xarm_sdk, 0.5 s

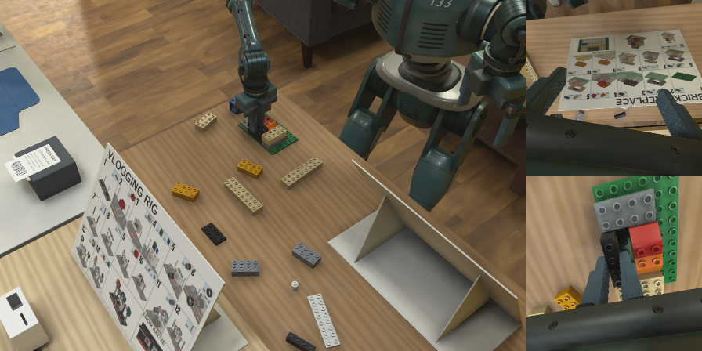R 339 -291 53, 1 1 -100, -99 16 0, 14. L 351 288 420, 0 0 -100, 50 87 0, 110. Base. Camera 1229 515 1144, -51 -45 -73, -66 75 0
right.set_servo_cartesian([338.7, -291.4, 52.8, -179.7, 0.4, -99.4])
right.set_gripper_position(112)
left.set_servo_cartesian([350.9, 287.9, 420.1, -179.9, 0.1, 150.1])
left.set_gripper_position(850)
base.move(0.0, 0.0, 0.0)

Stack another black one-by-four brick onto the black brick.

right.set_servo_cartesian([338.7, -291.3, 36.3, -179.7, 0.4, -99.4])
right.set_gripper_position(58)
base.move(-0.1, 0.0, 0.0)
